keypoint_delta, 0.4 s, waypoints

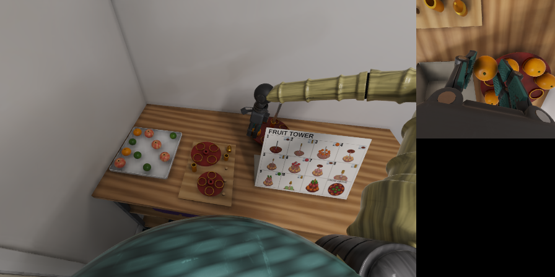R 239 678 628, 0 100 0, 47 0 88, 45. Base. Head -13 50. Camera 812, 0 76 65, 100 0 0

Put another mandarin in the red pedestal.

R575516503499500506501500495 B500500500 E504499
